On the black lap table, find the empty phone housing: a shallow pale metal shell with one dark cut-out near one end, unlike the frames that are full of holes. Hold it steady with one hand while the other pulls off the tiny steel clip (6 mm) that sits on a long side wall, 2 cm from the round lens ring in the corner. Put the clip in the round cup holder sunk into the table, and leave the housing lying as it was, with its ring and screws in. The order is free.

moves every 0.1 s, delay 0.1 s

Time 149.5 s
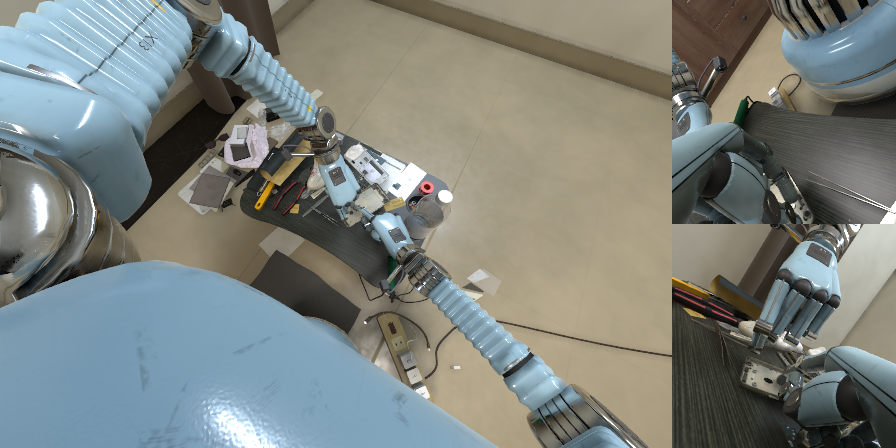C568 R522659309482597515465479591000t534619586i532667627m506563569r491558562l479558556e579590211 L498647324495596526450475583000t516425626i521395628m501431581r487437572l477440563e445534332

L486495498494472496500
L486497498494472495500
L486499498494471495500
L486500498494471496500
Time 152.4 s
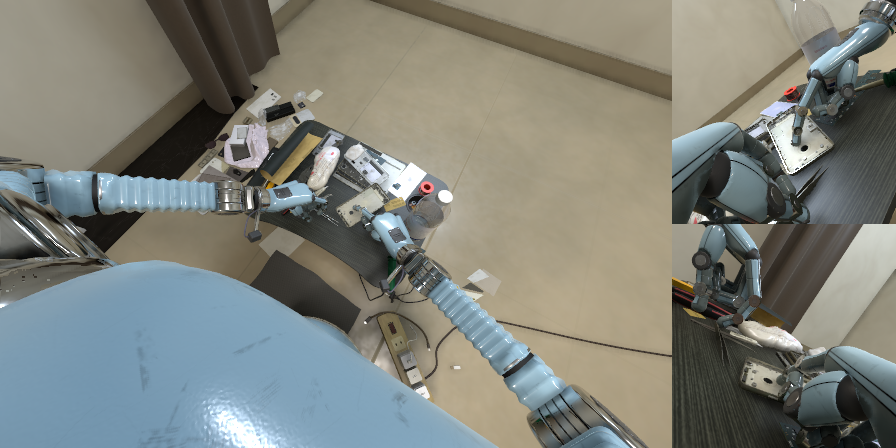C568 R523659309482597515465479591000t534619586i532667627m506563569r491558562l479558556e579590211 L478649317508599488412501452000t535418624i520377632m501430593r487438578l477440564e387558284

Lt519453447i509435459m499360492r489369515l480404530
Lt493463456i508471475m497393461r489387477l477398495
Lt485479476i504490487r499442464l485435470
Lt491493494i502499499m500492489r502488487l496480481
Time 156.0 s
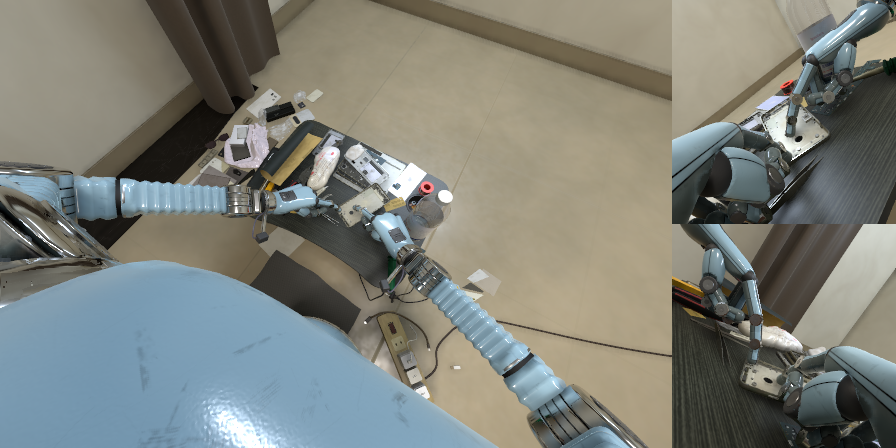C568 R523659309482597515465479591000t534619586i532667627m506563569r491558562l479558556e579590211 L480656319508599488412502452000t534381585i532334628m506437569r490442563l478442556e391564285

hold
L501501501
Ri496481509
hold
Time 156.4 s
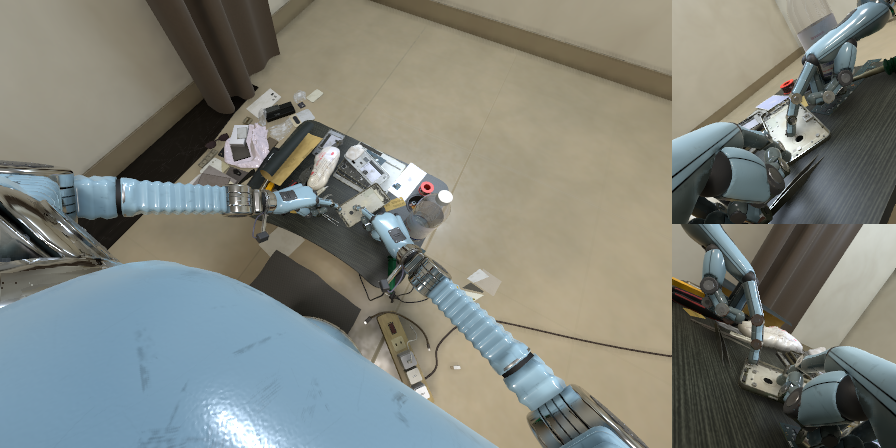C568 R523659309482597515465479591000t534619586i532666627m506563569r491558562l479558556e579590211 L481656319508599488412502452000t534381585i532333627m506437569r490442563l478442556e391564286

L500501500
hold
Ri496482509
hold
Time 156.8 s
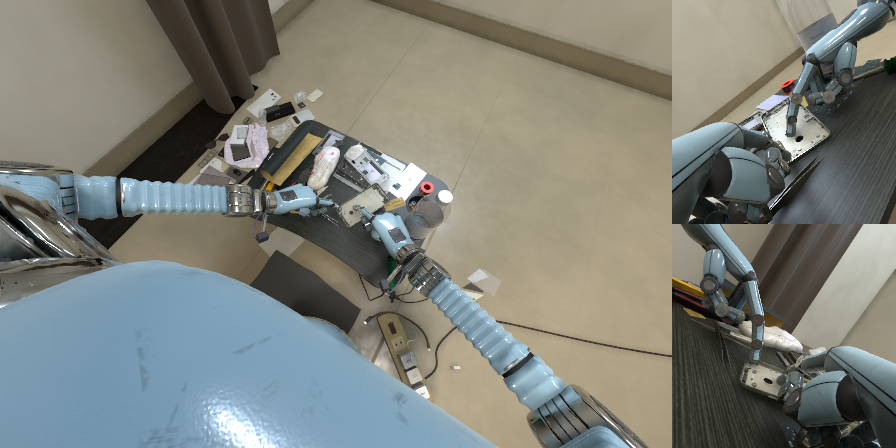C568 R523659309482597515465479591000t534619586i531666627m506563569r491558562l479558556e579590211 L481656319508599488412502452000t534381585i532333627m506437569r490442563l478442556e391564286

hold
Li500500501
L499500499
L498499499
Ri497481510 L499497499
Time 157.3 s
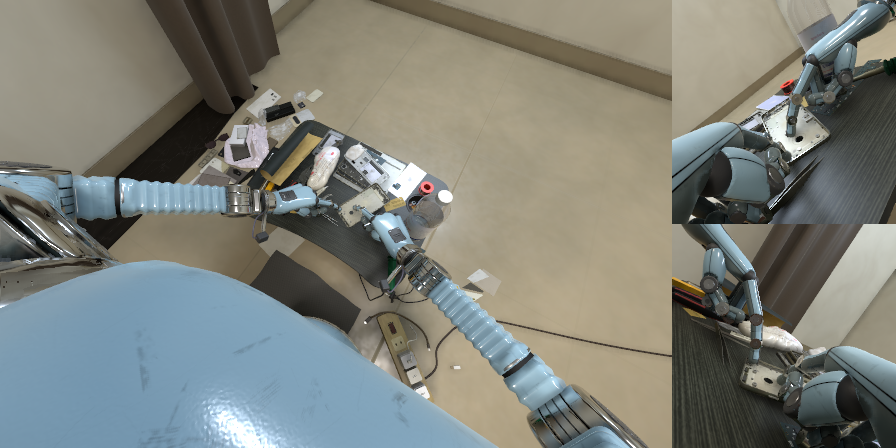C568 R522659309482597515465479591000t534619586i531667627m506563569r491558562l479558556e579590211 L480655318508599488412501452000t534381585i532333627m506437569r490442563l478442556e391563285

L499494499
Ri497481510 L499493499
L499496500i500500499
L500499500
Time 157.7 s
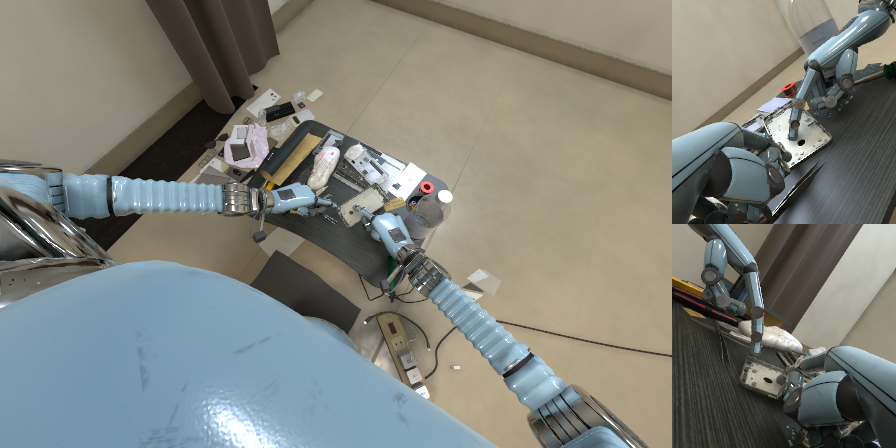C568 R523659309482597515465479591000t534619586i532667627m506563569r491558562l479558556e579590211 L480653318508599488412501452000t534381585i532333628m506437569r490442563l478442556e389562285

hold
hold
Ri496481509 L500505499
L501508499
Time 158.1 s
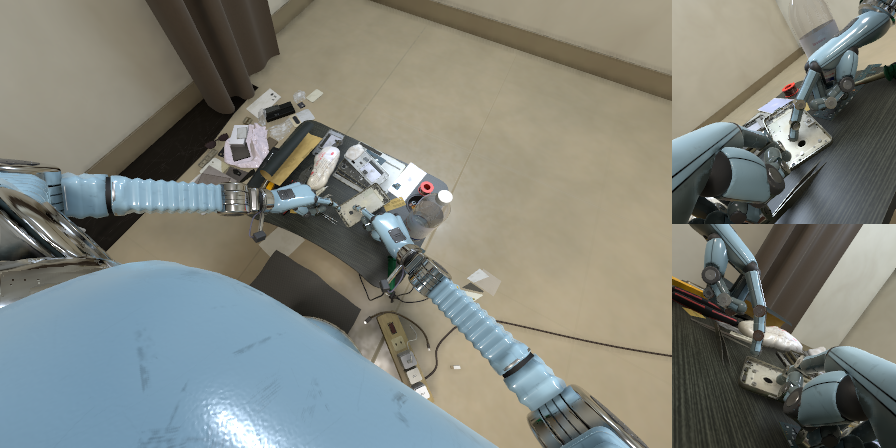C568 R523659309482597515465479591000t534619586i532667627m506563569r491558562l479558556e579590211 L480653318508599488412501452000t534381585i532333627m506437569r490442563l478442556e389561285

L501508499
Ri496481509 L501506500
L500504501
L500503500i500500501
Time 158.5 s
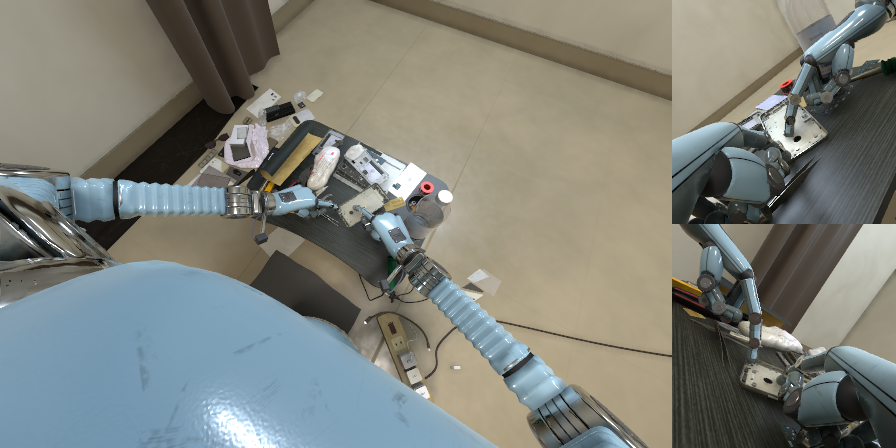C568 R523659309482597515465479591000t534619586i532667627m506563569r491558562l479558556e579590211 L480656318508599488412501452000t534381585i532333626m506437569r490442563l478442556e390563285

L500502500
Li500501501
L501501501
hold
L502501502i500501501
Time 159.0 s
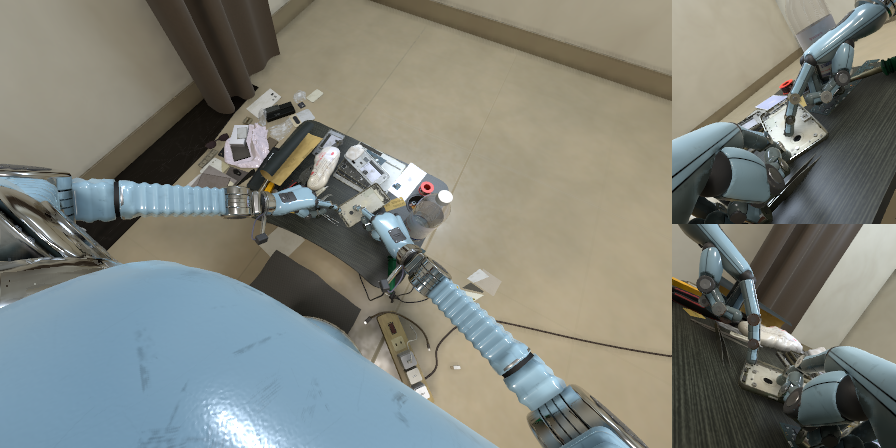C568 R523659309482597515465479591000t534619586i532666627m506563569r491558562l479558556e579590211 L480656318508599488412502452000t534381585i532333627m506437569r490442563l478442556e390564285

L502501502
Li500501500
Li500501500
Ri497482509
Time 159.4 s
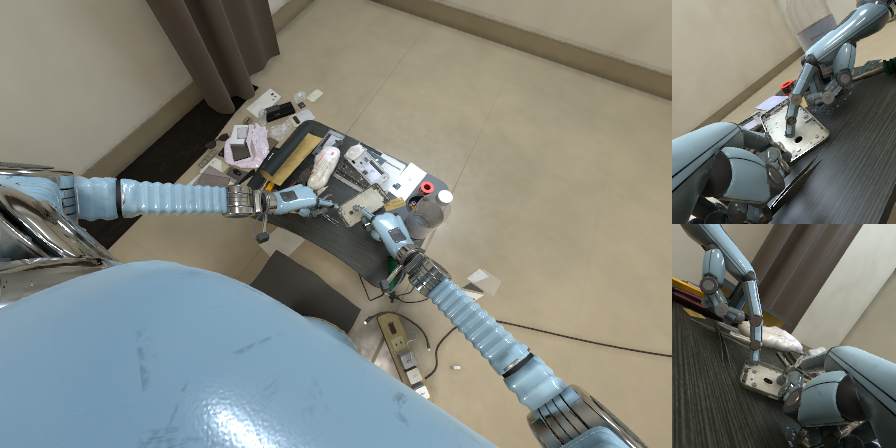C568 R523659309482597515465479591000t534619586i532666627m506563569r491558562l479558556e579590211 L481656318508599488412502452000t534381585i532334627m506437569r490442563l478442556e391564285

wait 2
L500500500i499501500
L500499500
L500496500i499500500
L499492499
L498489499i500499500
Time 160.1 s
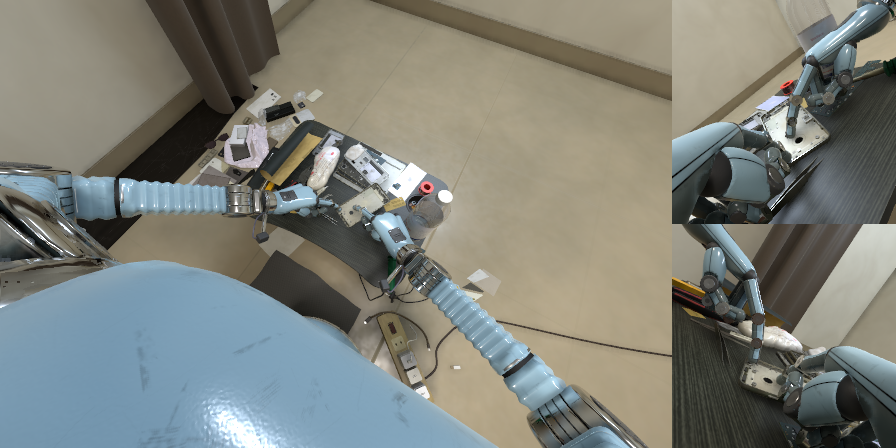C568 R523659309482597515465479591000t534619586i532667627m506563569r491558562l479558556e579590211 L481655318508599488412501452000t534381585i531334627m506437569r490442563l478442556e390563285

Ri496482509 L498487499
L499490499
L500493499
hold
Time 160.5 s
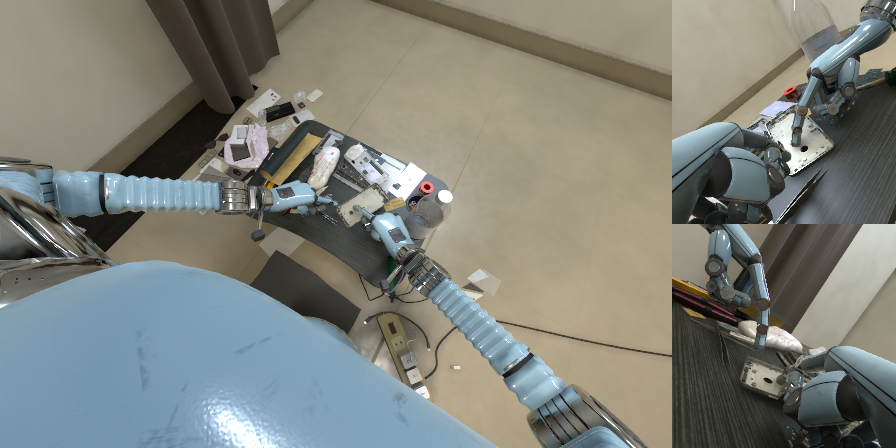C568 R523659309482597515465479591000t534619586i532667627m506563569r491558562l479558556e579590211 L480650318508599489412501452000t534381585i531333627m506437569r490442563l478442556e388560285

L500500500
Ri496482508
hold
hold
Ri496482509 Lt500506510i498502500m500500501
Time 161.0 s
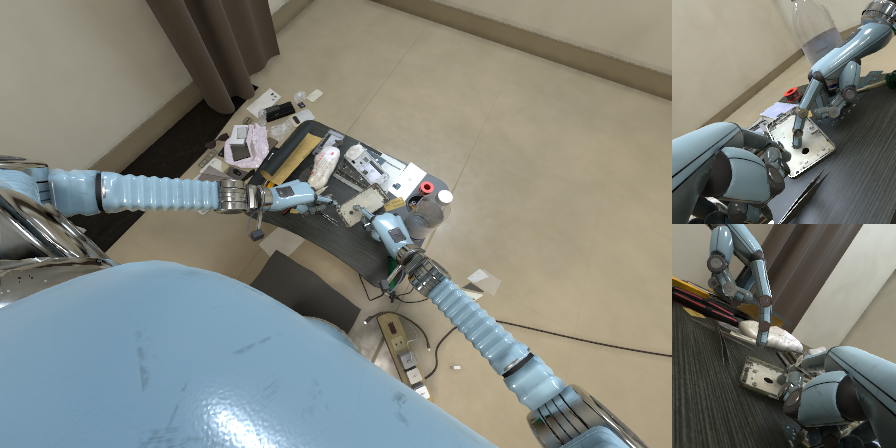C568 R522659309482597515465479591000t534619586i532667626m506563569r491558562l479558556e579590211 L480649318508599488412501452000t534381585i531333627m506437569r490442563l478442556e388559285

Ri496481509 Lt497524529i492505501m501498504r500499501l501500501
Lt490561542i489508501m501498507r500500502l501500502
Ri497481510 Lt485581531i490509500m501495510r500497506l501499504
Lt486568512i493506499m500495508r500498505l501499503
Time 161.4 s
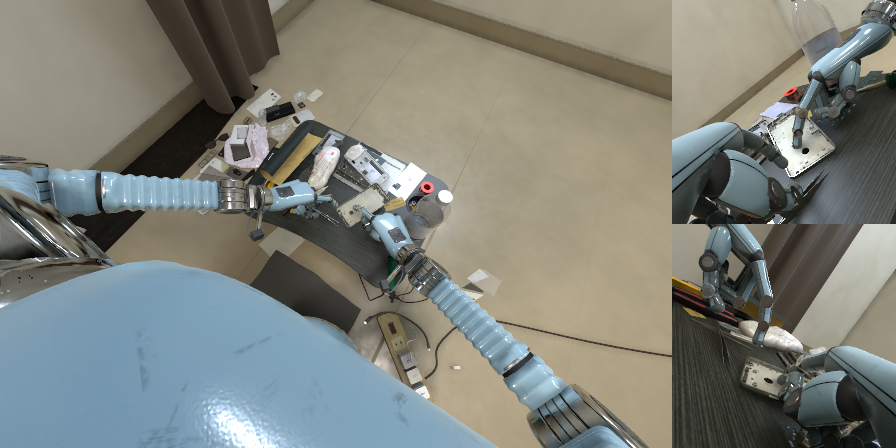C568 R522659309482597515465479591000t534619586i531667627m506563569r491558562l479558556e579590211 L480649318508599488412501452016t528421623i522341628m507436574r491441565l479442558e388559285

Lt491539498m500496505
Lt496517497r500499502l501499502
Li499500500
hold
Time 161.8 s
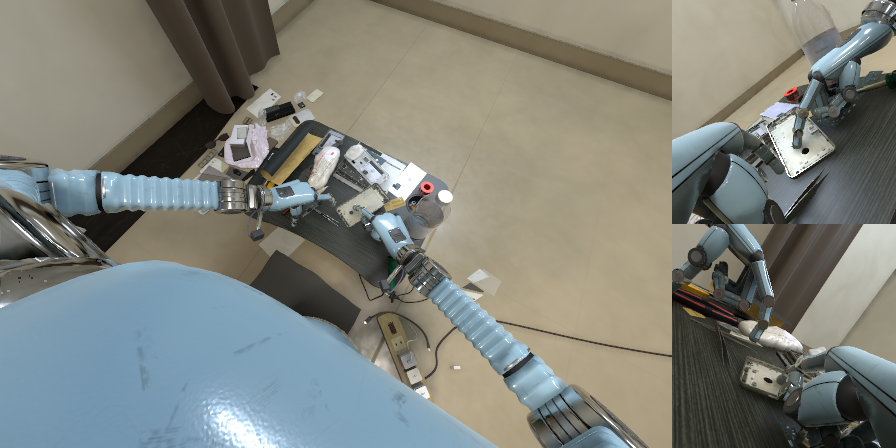C568 R523659309482597515465479591000t534619586i532667627m506563569r491558562l479558556e579590211 L480649318508599488412501452072t517476627i517345627m507431581r491439569l479441561e388559285

Lr500499501l501499501
Lr500499501
hold
Lr499499501
Ri496481510
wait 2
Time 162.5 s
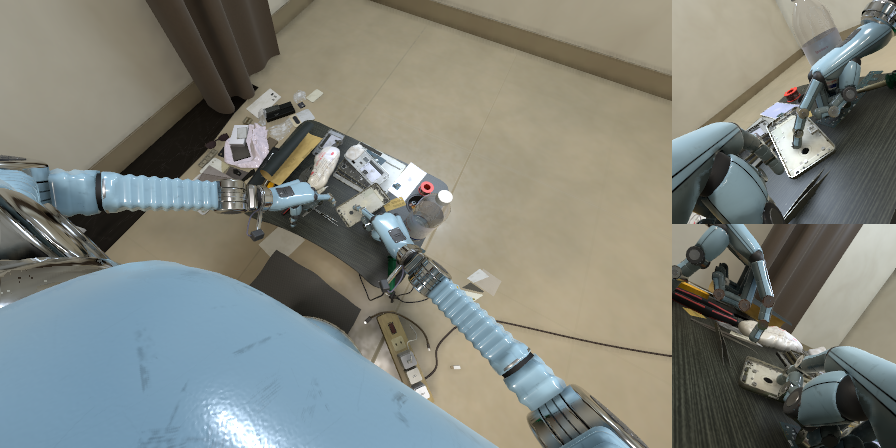C568 R523659309482597515465479591000t534619586i532667627m506563569r491558562l479558556e579590211 L480649318508599488412501452073t516477627i516345627m507431581r490437571l479440563e388559285

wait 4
Ri496480509
Lt500496501i500506500
L503499501501499500500t500480501i500512500
L507498503502499499500t500480501i500512500
L511498504502499498500i500512500
L514498505502498498500i500512500
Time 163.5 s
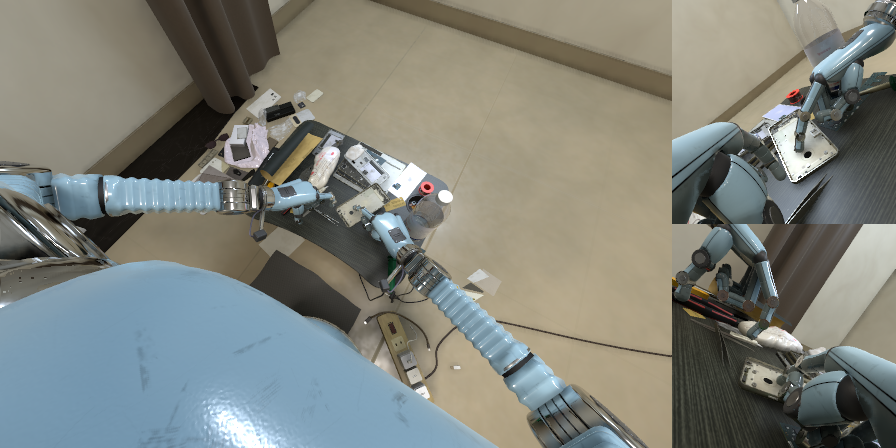C568 R523659309482597515465479591000t534619586i532666627m506563569r491558562l479558556e579590211 L482648318509599490413503451048t517459628i516358627m507431581r490437571l479440563e388560284

L515498505503498498500i500512500
Ri496482509 L515498505503498498500i500505500
L514498505503498499500t500497498i500505500
L515499505503498498500t500494499
